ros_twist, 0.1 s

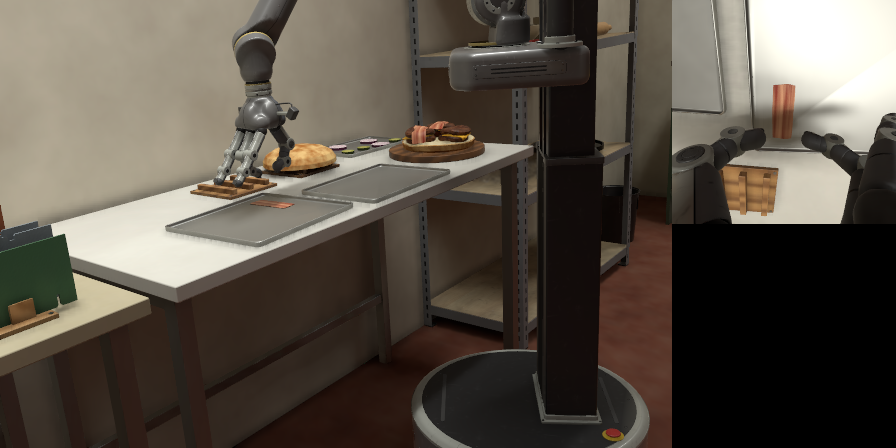R 581 174 928, -1 0 -100, 47 88 0, 43, tips 0 -34 158, 30 123 158, 0 32 160, -30 122 159. Base. Camera 135 1706 1252, 18 -94 -28, -98 -17 -8

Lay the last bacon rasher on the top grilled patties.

twist: {linear: {x: 0.000, y: -0.001, z: -0.090}, angular: {x: 0.00, y: 0.00, z: 0.00}}
gripper: {position: 0.043}
thumb: {thumb_x: 0.000, thumb_y: 0.000, thumb_z: 0.000}
index: {index_x: 0.000, index_y: 0.000, index_z: 0.000}
middle: {middle_x: 0.000, middle_y: 0.000, middle_z: 0.000}
ring: {ring_x: 0.000, ring_y: 0.000, ring_z: 0.000}
cmd_vel: {linear: {x: 0.000, y: 0.000}, angular: {z: 0.00}}
